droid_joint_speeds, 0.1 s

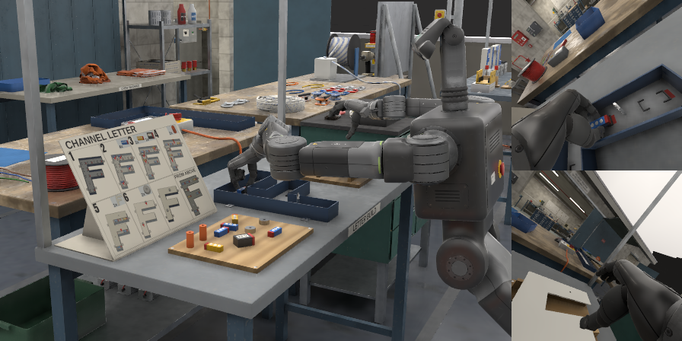R joints 68 88 -56 137 19 -70 80, 490 -395 159, 60 -22 -77, 72 -26 64, 86, tips 15 -4 124, 21 98 125, 4 97 125, -12 98 122, -28 98 106. L joints 92 8 -85 69 49 -76 70, 651 -11 9, 2 -3 -100, -99 -11 -1, 4, tips 14 -34 123, 16 -60 124, 7 -45 62, -10 -43 56, -22 -42 51. Torso joints 211. Base. Camera -293 1635 566, 46 -85 -25, -88 -48 1

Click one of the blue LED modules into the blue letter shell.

[0.00, 0.00, 0.00, 0.00, 0.00, 0.00, 0.00, 0.10, 0.000, 0.000, 0.000, 0.000, 0.000, 0.000, 0.000, 0.000, 0.000, 0.000, 0.000, 0.000, 0.000, 0.000, 0.000, 0.00, 0.00, 0.00, 0.00, 0.00, 0.00, 0.00, 0.88, 0.005, 0.009, 0.008, 0.000, 0.000, 0.000, 0.000, 0.000, 0.000, 0.000, 0.000, 0.000, 0.000, 0.000, 0.000, 0.000, 0.000, 0.000, 0.00]
